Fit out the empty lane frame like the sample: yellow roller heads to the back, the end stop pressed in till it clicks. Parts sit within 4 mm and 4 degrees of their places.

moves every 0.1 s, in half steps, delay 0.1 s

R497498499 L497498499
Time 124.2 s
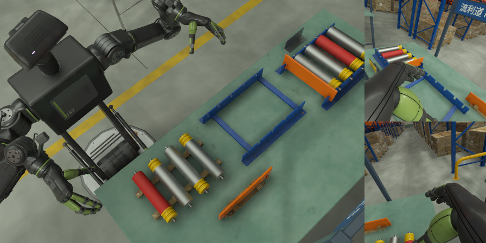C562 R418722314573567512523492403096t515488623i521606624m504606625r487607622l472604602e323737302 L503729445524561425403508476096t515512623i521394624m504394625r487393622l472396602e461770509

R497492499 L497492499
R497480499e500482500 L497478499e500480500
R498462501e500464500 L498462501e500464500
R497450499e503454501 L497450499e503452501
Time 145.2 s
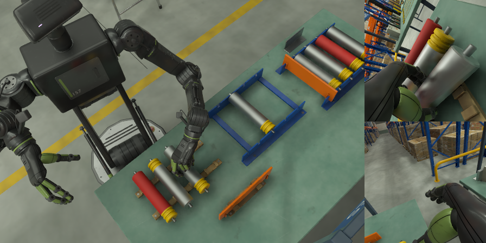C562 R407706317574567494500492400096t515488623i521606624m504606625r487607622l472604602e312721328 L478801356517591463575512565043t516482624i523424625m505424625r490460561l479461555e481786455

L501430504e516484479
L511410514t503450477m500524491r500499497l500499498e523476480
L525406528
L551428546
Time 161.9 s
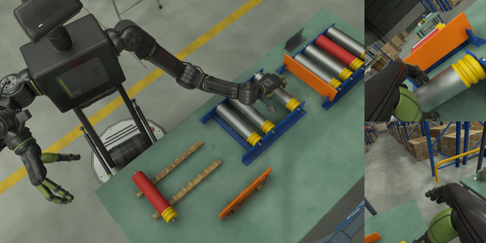C562 R407706317574567494500492400096t515488623i521606624m504606625r487607622l472604602e312721328 L573799437528593525429538440060t515491624i524416626m507416626r490459565l478460559e481786452

L493484499l500501501
L487464493
L480444486
L466430477500504500500e510488490
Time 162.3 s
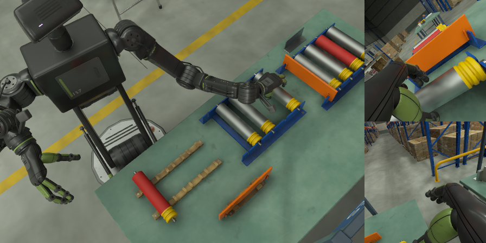C562 R407706317574567494500492400096t515488623i521606624m504606625r487607622l472604602e312721328 L571794436528593525429538440060t515491624i524416626m507416626r490459566l478461560e482785451

L449426463501508501500
L434440450501518501500
L420462439504530501500e462526470
L411480433506542503500e438542463
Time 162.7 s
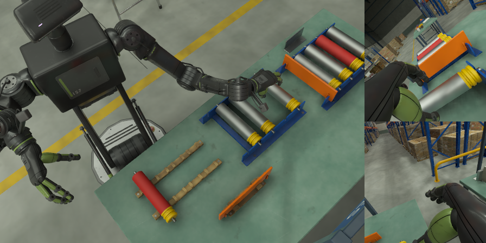C562 R407706317574567494500492400096t515488623i521606624m504606625r487607622l472604602e312721328 L562782428529593524425538446060t515491624i524416626m507416626r490459566l478461560e482785449

L410492431508554503500e436542484
L411496433510564501500e449534517
L413498434510570501500e462526532
L411500433510572501500e470522535
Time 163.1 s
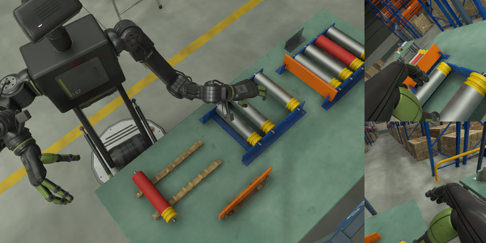C562 R407706317574567494500492400096t515488623i521606624m504606625r487607622l472604602e312721328 L542779411537592515409539487060t515491624i524416626m507416626r490459566l478461560e467794448

L411500433510574501500e479516535
L413500431508574500500e486510534
L413500431510574499500
L413500431510574499500
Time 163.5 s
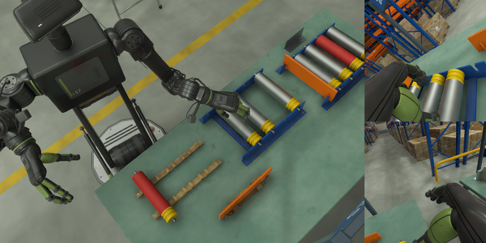C562 R407706317574567494500492400096t515488623i521606624m504606625r487607622l472604602e312721328 L523779395541591501416537539060t515491624i524416626m507416626r490459566l478461560e464797455

L414498433510574499500
L414500433511572497500
L413500431511574497500
L416500431510574496500
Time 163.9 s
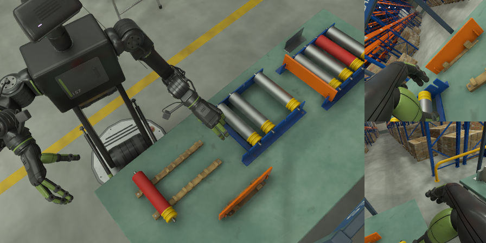C562 R407706317574567494500492400096t515488623i521606624m504606625r487607622l472604602e312721328 L504779380539591487449533579060t515491624i524416626m507416626r490459566l478461560e466796457

L416500431511572494500
L416498431513572493500
L414498430511574492500
L417500430510574490500
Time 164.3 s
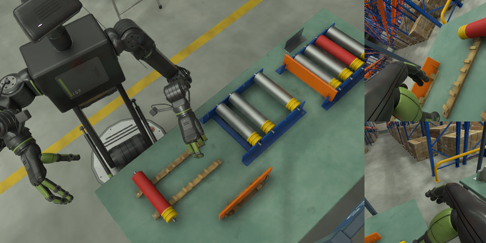C562 R407706317574567494500492400096t515488623i521606624m504606625r487607622l472604602e312721328 L486779364534591475499526596060t515491624i524416626m507416626r490459566l478461560e474791452

L416500431510572490500
L416498431509568489500
L417498430506566489500
L417502430504558490500e492478424
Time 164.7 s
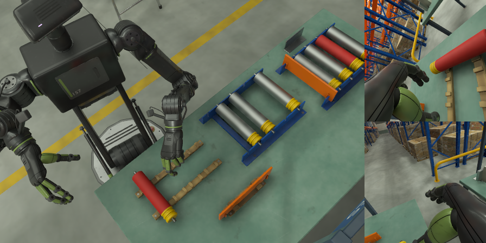C562 R407706317574567494500492400096t515488623i521606624m504606625r487607622l472604602e312721328 L469779350527591467544518588060t515491624i524416626m507416626r490459566l478461560e478786442

L417508430503544492500
L426516439500530494500
L441524451500518497500
L461530469499510499500
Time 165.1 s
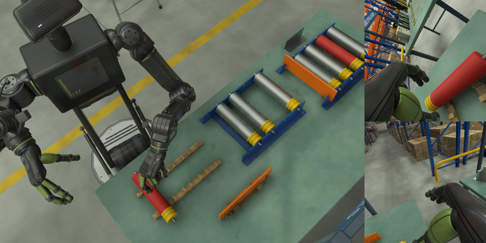C562 R407706317574567494500492400096t515488623i521606624m504606625r487607622l472604602e312721328 L452781334521590461572513568060t515491624i524416626m507416626r490459566l478461560e474783427

L480528486
L494518497
hold
L501500501500500500500
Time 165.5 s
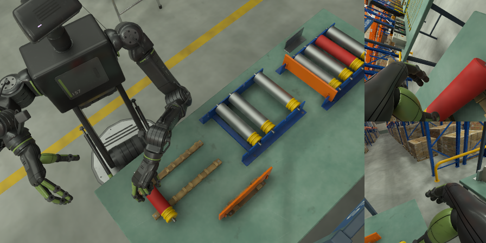C562 R407706317574567494500492400096t515488623i521606624m504606625r487607622l472604602e312721328 L446787330520589460576512564060t515491624i524416626m507416626r490459566l478461560e471784424

hold
hold
hold
hold
L504496504
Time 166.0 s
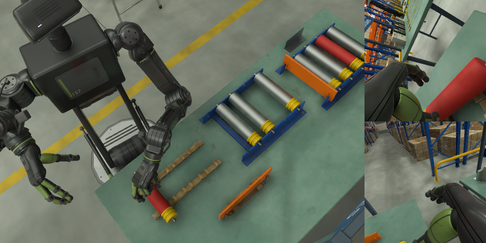C562 R407706317574567494500492400096t515488623i521606624m504606625r487607622l472604602e312721328 L446787329520590460576512564060t515491624i524416626m507416626r490459566l478461560e471784424

hold
hold
hold
L504512504501500501500
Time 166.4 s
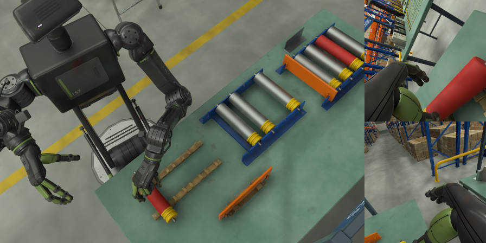C562 R407706317574567494500492400096t515488623i521606624m504606625r487607622l472604602e312721328 L447787330520589460576512564060t515491624i524416626m507416626r490459566l478461560e471784424

L507528504
L506542503
L503548503t500499500
L500546503t500492500i499503500m500504499l501500499
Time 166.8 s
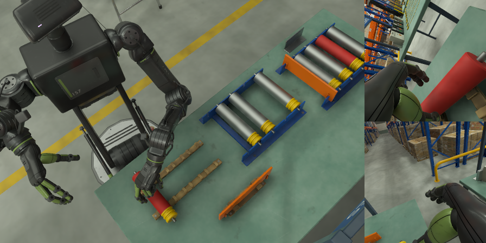C562 R407706317574567494500492400096t515488623i521606624m504606625r487607622l472604602e312721328 L447794330519590461576512564060t515491624i524416626m507416626r490459566l478461560e471785427

L500536503t500495500i500504500m500505500l501500500
L500524503t500495500i500504500m500505500
L500512503t500496500i500505500m500505500
Li500505500m500505500
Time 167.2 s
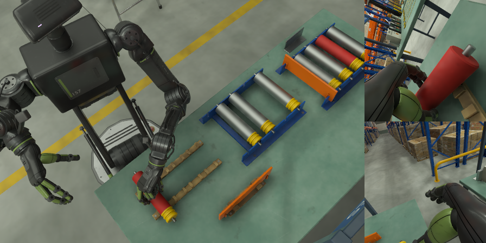C562 R407706317574567494500492400096t515488623i521606624m504606625r487607622l472604602e312721328 L447802330519590461575512564050t516485624i524420626m507421625r490459566l479461560e469788430

Lt499497500i500505500m499500500
Lt500491499i500505499m499505499l500500499
Lt502471493i499514497m499514496r500500498l500500498
Lt505455483i498523494m500523492r500500497l500500497
L500498503t505452479i497525493m500525491r500500497l501500497
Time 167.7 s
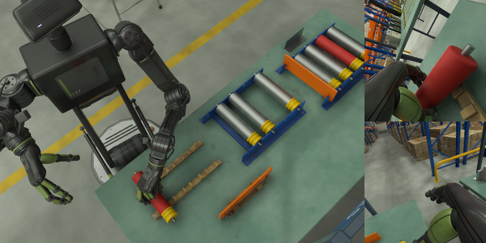C562 R407706317574567494500492400096t515488623i521606624m504606625r487607622l472604602e312721328 L447802330519590461575512565044t515482624i524423625m506423625r490459564l479461558e469788430

L500496503t505451478i497527492m499526490r500500497
L500488503m499527490r500500497l501499497
L500474503
L500448503r500500497l500500498e502490482
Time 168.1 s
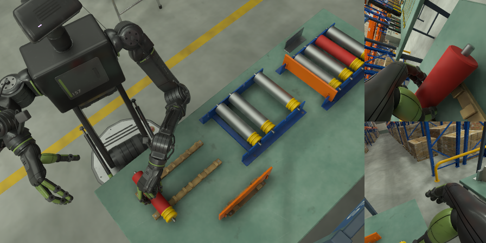C562 R407706317574567494500492400096t515488623i521606624m504606625r487607622l472604602e312721328 L447802330519590461576511565043t516481624i524423625m507423625r490460561l479461555e469788430

L503422506t505451478l500500498
L514404517i497527493r500499497
L534404531
L556426551l500499499
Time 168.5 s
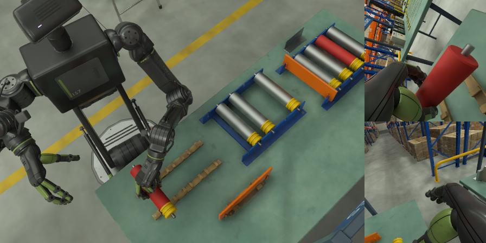C562 R407706317574567494500492400096t515488623i521606624m504606625r487607622l472604602e312721328 L449786332519590461576512564043t516481624i525424625m508423625r490459558l479460553e472784426

L574454567
L584478574r500499499l500499499
L588490576e539498574
L587496574
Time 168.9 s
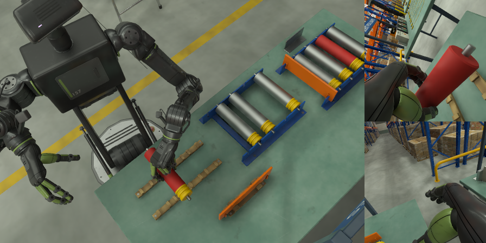C562 R407706317574567494500492400096t515488623i521606624m504606625r487607622l472604602e312721328 L468778348519590460575513564043t516481624i525424625m508423625r490458556l478459551e484780439

L584496574r499499499l500499499
L583494573
L583496573
L586496573e516486568
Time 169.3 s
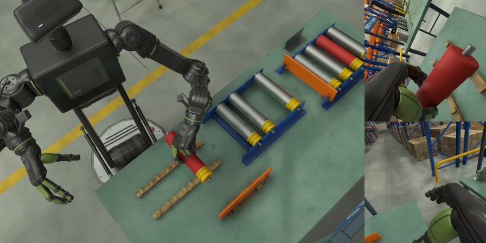C562 R407706317574567494500492400096t515488623i521606624m504606625r487607622l472604602e312721328 L484778361519590460575513564043t516481624i525424625m508423625r490457556l478458551e489779452

L584496574
L584496574
L584496574
L583494573
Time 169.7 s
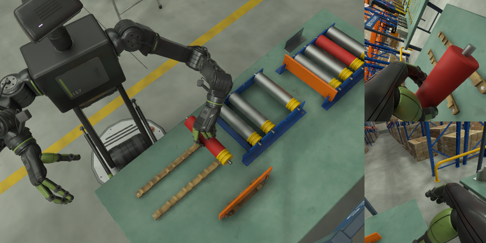C562 R407706317574567494500492400096t515488623i521606624m504606625r487607622l472604602e312721328 L505778379519590460575513565043t516481624i525424625m508424625r490457556l478458551e492774471

L583494573
L583494573
L583494573
L583494573
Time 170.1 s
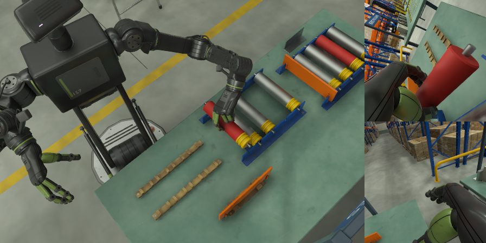C562 R407706317574567494500492400096t515488623i521606624m504606625r487607622l472604602e312721328 L523778395519589460575513565043t516481624i525424625m508424625r490457556l478458551e494769479

L581494571
L581494571
L581492571
L583494573t506450477
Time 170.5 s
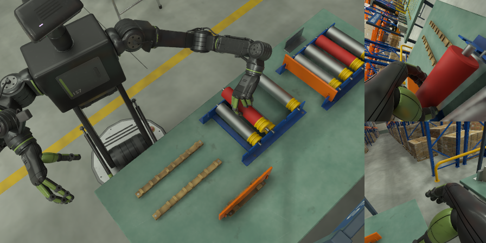C562 R407706317574567494500492400096t515488623i521606624m504606625r487607622l472604602e312721328 L540778409519589460575513565043t516481624i525424625m508424625r490457556l478458551e496765482

L580500570
L567508560
L552514547501500499500
L531516529m498525491
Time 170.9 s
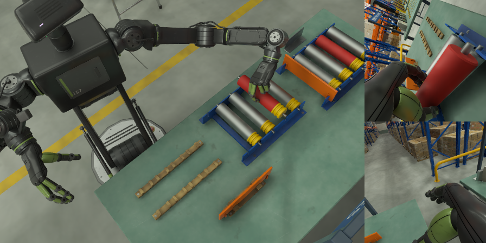C562 R408706317574567494500492400096t515488623i521606624m504606625r487607622l472604602e312721328 L556780423519589460575513565043t518481625i525424625m508424625r490457556l478458551e500756481

L511514514
L500506506
L496498501
hold
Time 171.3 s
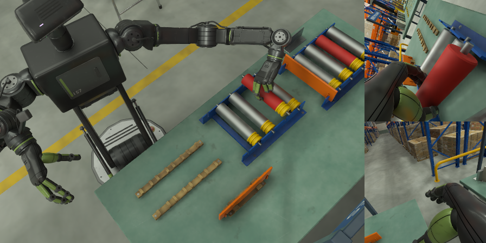C562 R407706317574567494500492400096t515488623i521606624m504606625r487607622l472604602e311721328 L559784426520590460575512565043t518481625i525424625m508424625r490457556l478458551e502754479

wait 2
Lt503450477
L492492500
L490490499
hold
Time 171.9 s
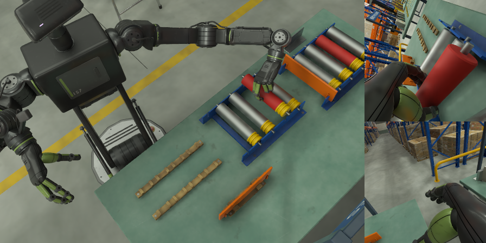C562 R407706317574567494500492400096t515488623i521606624m504606625r487607622l472604602e311721328 L559784425520590460575512565043t518481625i525424625m508424625r490457556l478458551e501755479

hold
L497496503
L501502504497502497500
L503510506494504497500
